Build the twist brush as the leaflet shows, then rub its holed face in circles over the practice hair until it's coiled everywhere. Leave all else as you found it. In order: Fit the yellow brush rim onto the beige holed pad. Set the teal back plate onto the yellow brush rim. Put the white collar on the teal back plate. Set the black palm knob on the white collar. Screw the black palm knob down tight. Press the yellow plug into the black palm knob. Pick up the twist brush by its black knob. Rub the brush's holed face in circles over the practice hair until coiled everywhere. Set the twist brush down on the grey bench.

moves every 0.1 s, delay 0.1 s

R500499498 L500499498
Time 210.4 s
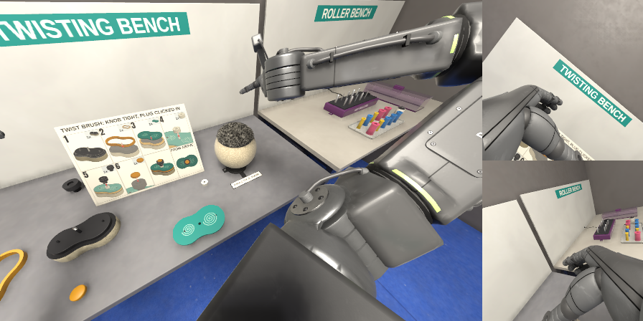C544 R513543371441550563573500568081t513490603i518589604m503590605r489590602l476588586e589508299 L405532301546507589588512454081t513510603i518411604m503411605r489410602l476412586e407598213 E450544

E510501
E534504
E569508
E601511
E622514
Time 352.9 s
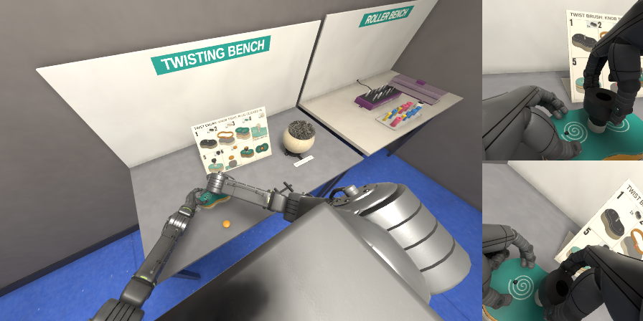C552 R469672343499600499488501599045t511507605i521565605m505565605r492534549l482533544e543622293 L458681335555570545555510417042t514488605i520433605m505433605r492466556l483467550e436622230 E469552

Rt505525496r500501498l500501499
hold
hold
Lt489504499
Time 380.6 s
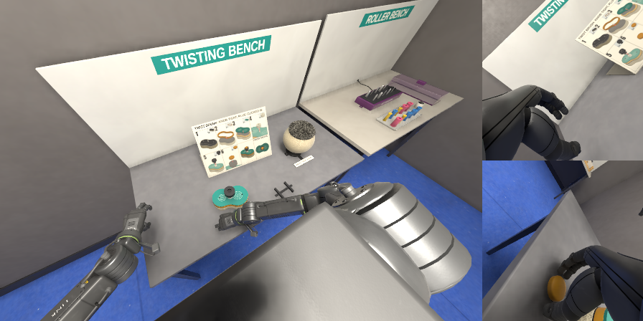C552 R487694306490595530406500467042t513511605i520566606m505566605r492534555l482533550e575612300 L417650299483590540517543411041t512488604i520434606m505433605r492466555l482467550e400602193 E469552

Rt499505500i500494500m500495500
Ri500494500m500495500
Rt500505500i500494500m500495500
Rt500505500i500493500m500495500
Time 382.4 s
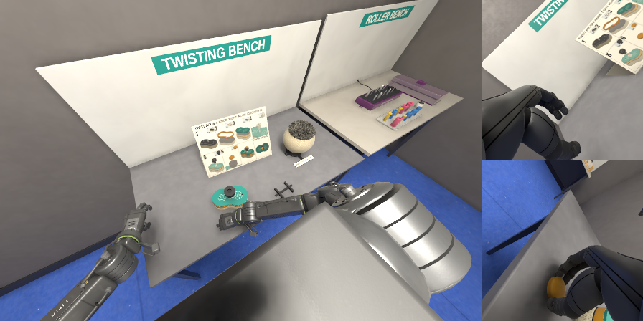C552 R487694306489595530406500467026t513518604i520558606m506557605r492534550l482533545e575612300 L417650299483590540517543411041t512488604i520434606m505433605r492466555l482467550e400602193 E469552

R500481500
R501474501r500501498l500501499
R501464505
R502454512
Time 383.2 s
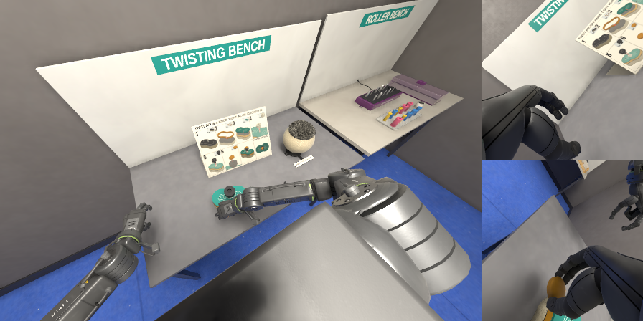C552 R487670315490595530406501467026t513518604i520558606m506557605r492535547l482534543e582601309 L417650299483590540517543411041t512488604i520434606m505433605r492466555l482467550e400602193 E469552

R506461555500500499500
R506471560500500499500
R506488556
R505506545
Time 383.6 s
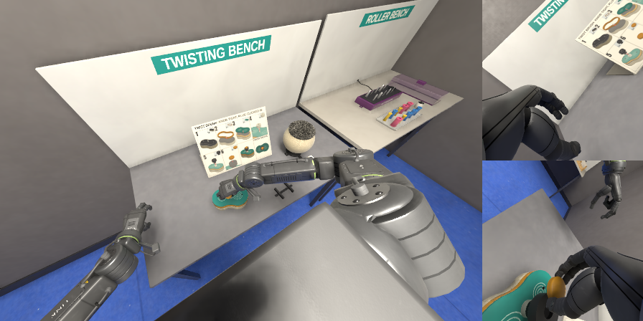C552 R489660332491595530406502466026t513518604i520558606m506557605r492535547l482534543e582591318 L417650299483590540517543411041t512488604i520434606m505433605r492466555l482467550e400602193 E469552

R503516530
R502514515
R501507506
hold
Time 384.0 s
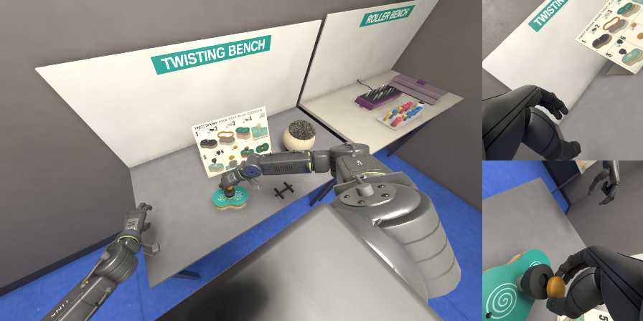C552 R489664340491595530406502467026t513518604i520558606m506557605r492535547l482534543e580591319 L417650299483590540517543411041t512488604i520434606m505433605r492466555l482467550e400602193 E469552

hold
hold
R500500492499500498500
R499500485498500497500
R499500485
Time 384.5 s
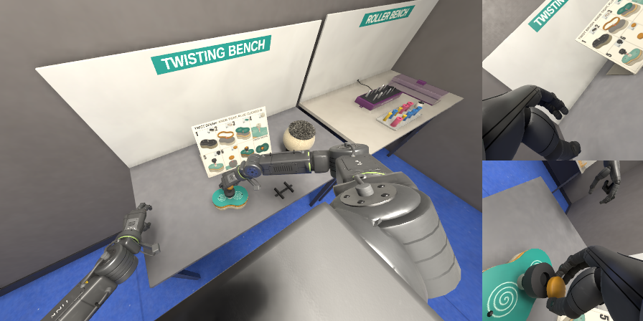C552 R489664339492595530406503466026t513518604i520558606m506557605r492535547l482534543e579591319 L417650299483590540517543411041t512488604i520434606m505433605r492466555l482467550e400602193 E469552

hold
R500499495
hold
hold
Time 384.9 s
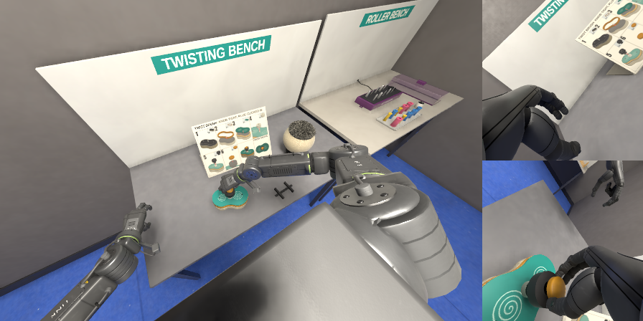C552 R489665336494596529406504466026t513518604i520558606m506557605r492535547l482534543e579591319 L417650299483590540517543411041t512488604i520434606m505433605r492466555l482467550e400602193 E469552

hold
R500501499
R499502499
R499503498
R499504499
R500504499
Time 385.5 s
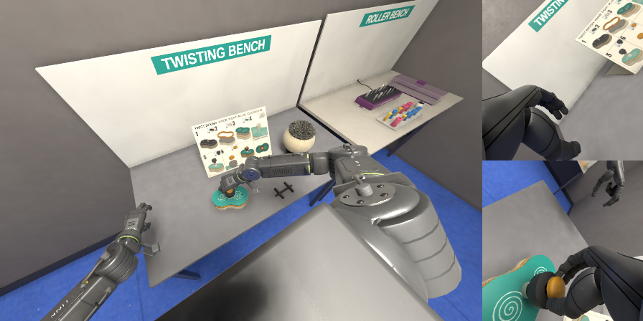C552 R489665336494596529406504466026t513518604i520558606m506557605r492535547l482534543e579592319 L417650299483590540517543411041t512488604i520434606m505433605r492466555l482467550e400602193 E469552

R501504499
R501504499
R501504499
hold
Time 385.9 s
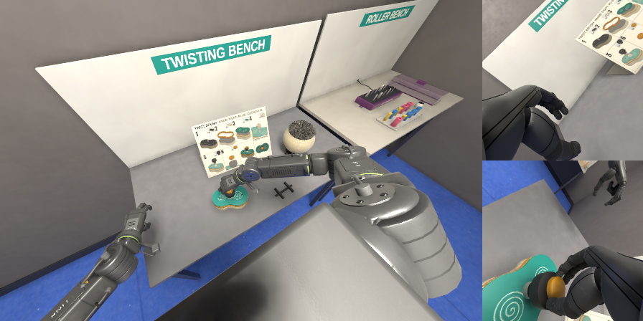C552 R489666336494596528406504467026t513518604i520557606m506557605r492535547l482534543e579592319 L417650299483590540517543411041t512488604i520434606m505433605r492466555l482467550e400602193 E469552

R501504499500500500500
hold
hold
hold
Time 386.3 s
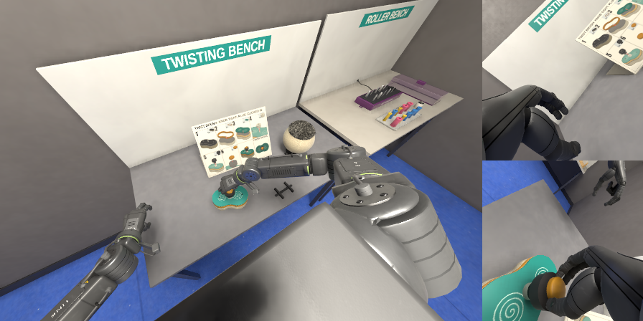C552 R489667336493596528406503467026t512517604i520556605m505556605r492535547l482534543e578593319 L417650299483590540517543411041t512488604i520434606m505433605r492466555l482467550e400602193 E469552

R501498499t501514497i500494499m499496499r500501499l500501500
R501493499501501499500
R501492499
hold
hold
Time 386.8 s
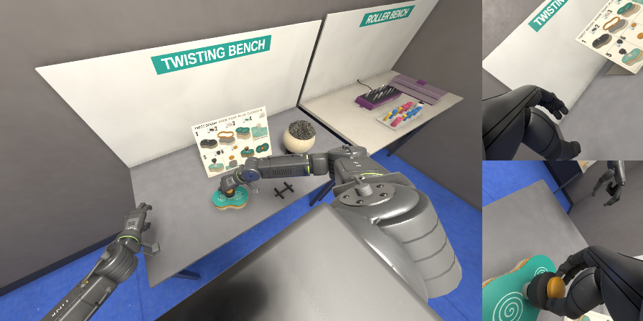C552 R489665336494596529406504467026t512518604i520557606m505557605r492536547l482535543e579592318 L417650299483590540517543411041t512488604i520434606m505433605r492466555l482467550e400602193 E469552

hold
hold
hold
R500501499500500501500
R501502499500500502500
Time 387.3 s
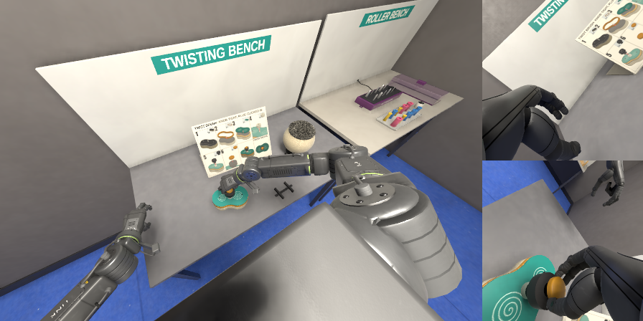C552 R489665336494596529406504467026t512518604i520557606m505557605r492536547l482535543e579592318 L417650299483590540517543411041t512488604i520434606m505433605r492466555l482467550e400602193 E469552

R501503499
R501503499
R500503499
R500504499
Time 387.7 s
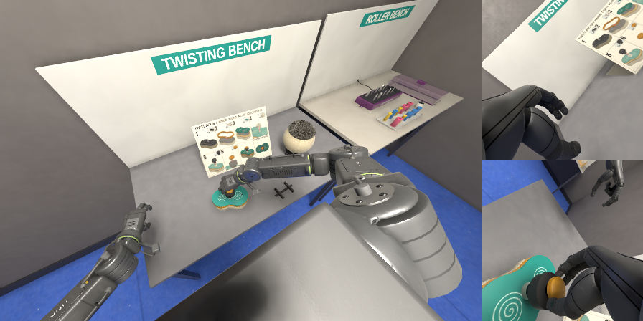C552 R489666336492595529405502467026t512518604i520557606m505557605r492536547l482535543e579592318 L417650299483590540517543411041t512488604i520434606m505433605r492466555l482467550e400602193 E469552

R500504499
R500504499
hold
hold
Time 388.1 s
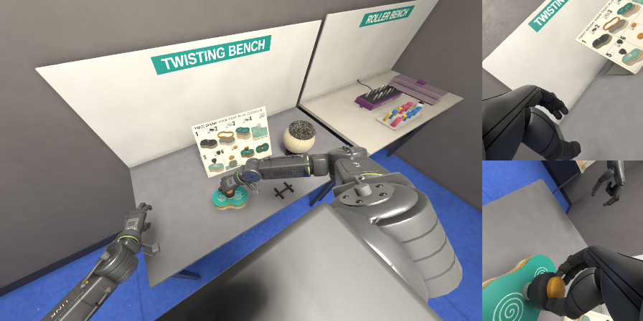C552 R489667336492595529405502467026t512518604i520557605m505557605r492536547l482535543e579593318 L417650299483590540517543411041t512488604i520434606m505433605r492466555l482467550e400602193 E469552

R501503500
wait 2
Rt501510498i499495499m500496499
Rt500503500i500498500m500499500
Rt500499500i500501500m500501500
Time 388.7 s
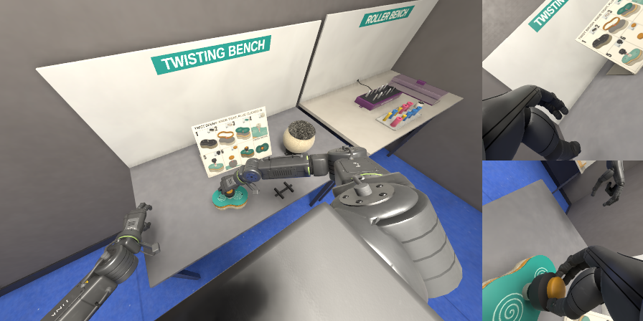C552 R489667336492595529406502467027t512517604i520557605m505557605r492536547l482535543e579593318 L417650299483590540517543411041t512488604i520434606m505433605r492466555l482467550e400602193 E469552

R501502500t500499500i500502500m500502500
R502496500499500499500t500499500i500503500m500503500
R504490501497500498500t500499500i500504501m500503500
R509488504491500497500t501496500i500509501m500507500r500499501l500500501
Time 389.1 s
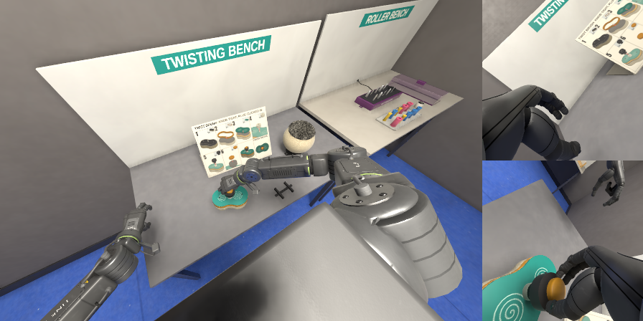C552 R489666336492596528405502467031t511515605i520558605m505559605r492536547l482535543e579592319 L417650299483590540517543411041t512488604i520434606m505433605r492466555l482467550e400602193 E469552

R514489507484500496500t501493500i500510500m500509500l501498502
R518493509478500495500t501495500r500499504l501499504
R518497510477500495500r500499503l500499503
R513501507482500496500m501502500r500499506
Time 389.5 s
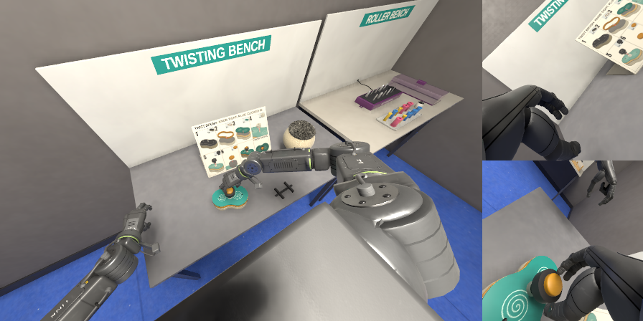C552 R494664338498600509406501467046t512509605i520569605m505568605r492535550l482533546e579589321 L417650299483590540517543411041t512488604i520434606m505433605r492466555l482467550e400602193 E469552

R507504503l500500501
R502507500t500501500l500500501
R501509499r500500502l500500501
R501511499l500500501
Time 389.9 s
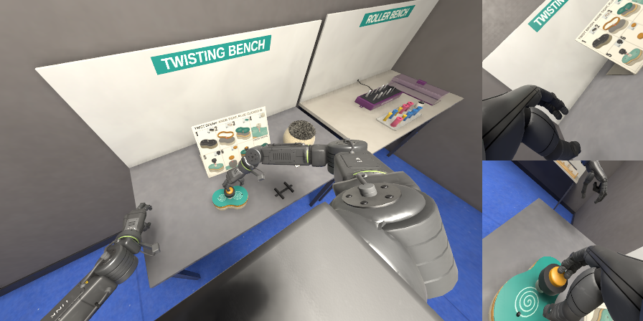C552 R495664339499600500406499467047t512509605i520569605m505569605r492534554l482533547e577589321 L417650299483590540517543411041t512488604i520434606m505433605r492466555l482467550e400602193 E469552

R501513499l501500503
R502514499
R502515499
Rm500502502
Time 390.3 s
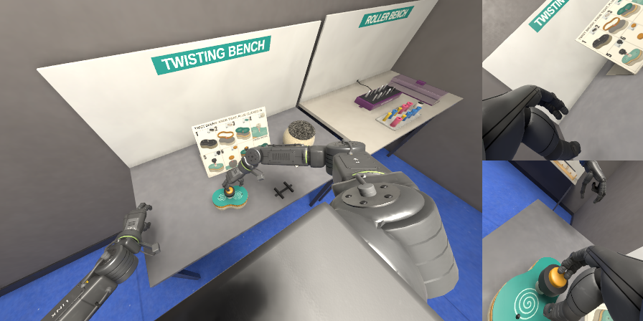C552 R495665340498600499406497467045t513510605i520568605m505567604r492534555l482533550e577590322 L417650300483590540517543411041t512488604i520434606m505433605r492466555l482467550e400602194 E469552

hold
R503511499m500503502
R503506499i500503502 L500500502
R503502499m500504503
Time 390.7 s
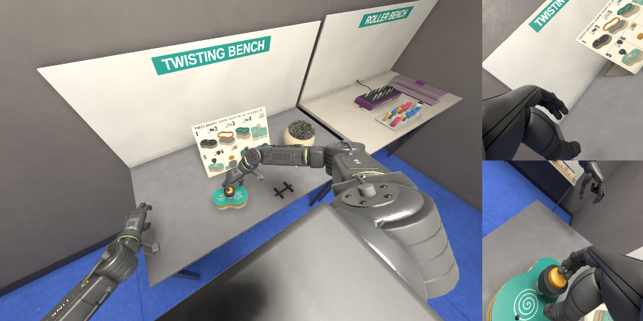C552 R495665340497600499406497467045t513510605i520567604m505567604r492534555l482533550e577590322 L417650300483590540517543411041t512488604i520434606m505433605r492466555l482467550e400602194 E469552

R502498499
R502493499m500504502
R501488499i500502500
R500488499i500500499
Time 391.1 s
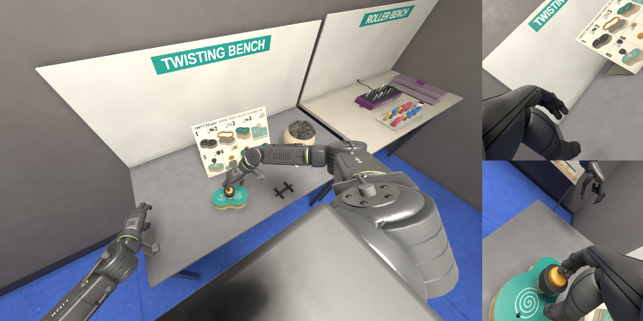C552 R496664339499600499406499467048t513510605i520570606m505570607r492534555l482533550e578589321 L417650299483590540517543411041t512488604i520434606m505433605r492466555l482467550e400602193 E469552

Ri500499499m500499499
R501496498m500497498
R501498499500500500500
hold
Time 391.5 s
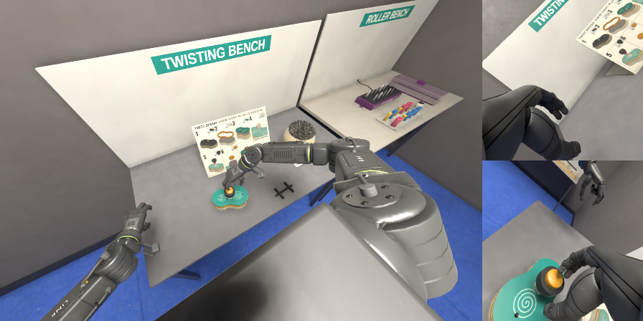C552 R496661339500600500406500467047t513510605i520569605m505569606r492534555l482533550e579588322 L417650299483590540517543411041t512488604i520434606m505433605r492466555l482467550e400602193 E469552

hold
hold
Rt500497500i500503500m500501500r500500501
Rt500491501i499509501m500507501r500498510l500499503
Rt500485500i498513501m499514501r498509534l500500521
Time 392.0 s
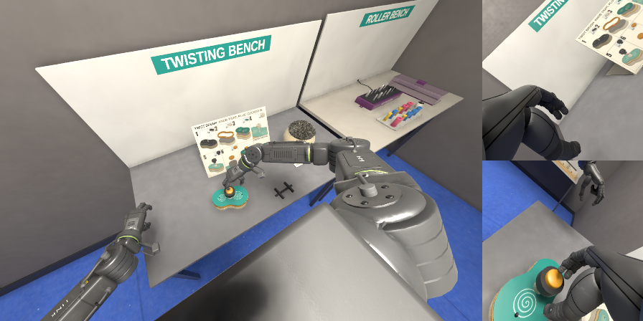C552 R496661339500600500406500467057t512505605i519575606m505572606r492532561l482532552e579588321 L417650299483590540517543411041t512488604i520434606m505433605r492466555l482467550e400602193 E469552

Rt500483498i498516498m498518500r496539546l497519538
Rt500488498i499511498m498514499r496554536l493548534
Rm499508499r499547514l493553515
Rr501525500l496535500
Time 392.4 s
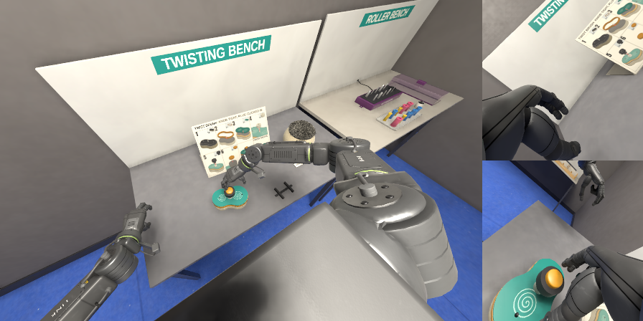C552 R496661339500600500406500467081t512490603i518588605m503588605r488580604l477572592e579588321 L417650299483590540517543411041t512488604i520434606m505433605r492466555l482467550e400602193 E469552

Rr501510498l500516494
R500500498500502500500t500506501i500497501m500497500r501499499l501501500
R496503496500511500500t500504501i500495501m500495500l501500500
R493507493500521500500t500506501m500495500r500496500
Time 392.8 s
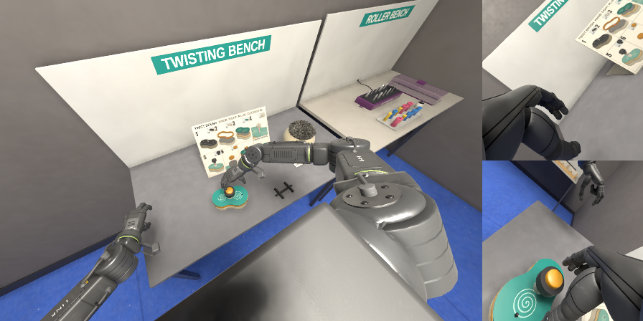C552 R496661339500600500405500470080t512494604i518586605m503587605r490586602l477585588e579588321 L417650299483590540517543411041t512488604i520434606m505433605r492466555l482467550e400602193 E469552

R490510491500530500500t500502500i500497500m500499500r500496500l500498501
R488511490500534500500t500507501i500499500m500499500r500497500
R488512490500535501500t500501500i500498500m500497500r500498500
R488513490500535501500t500504500m500498500
